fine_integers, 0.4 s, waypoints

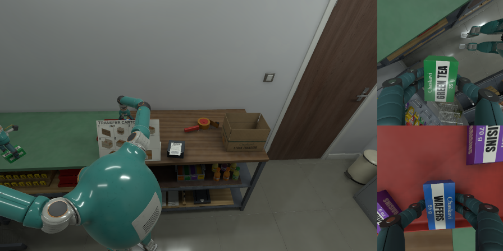R 485 -579 27, 0 1 -100, 86 51 1, 49, tips 0 -34 145, 12 33 147, -12 33 146. L 497 148 349, -1 1 -100, -100 0 1, 47, tips 0 32 145, 12 -32 147, -12 -32 146. Base. Camera -560 302 1135, 34 -67 -66, -87 -49 4
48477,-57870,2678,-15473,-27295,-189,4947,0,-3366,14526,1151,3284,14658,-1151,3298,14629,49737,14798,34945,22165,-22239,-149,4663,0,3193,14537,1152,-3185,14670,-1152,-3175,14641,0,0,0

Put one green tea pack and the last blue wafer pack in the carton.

48477,-57875,2903,-15474,-27297,-190,2762,0,-2148,14251,1151,2266,14487,-1151,2303,14447,49677,14880,34842,22165,-22240,-149,3172,0,2081,14315,1152,-2336,14462,-1152,-2194,14449,-10,-17,-4
